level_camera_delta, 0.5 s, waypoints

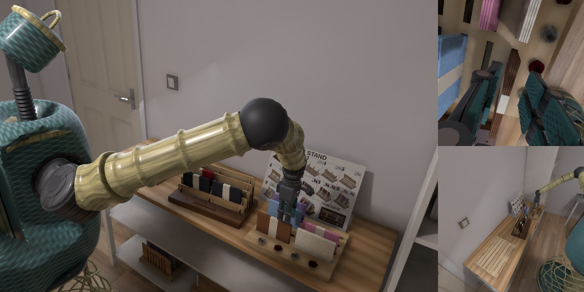R 283 806 1012, 0 100 0, -56 0 -83, 32. Base. Camera 1744, 1 45 89, 100 -3 0

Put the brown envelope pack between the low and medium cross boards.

R500542500500500500499 B500500500
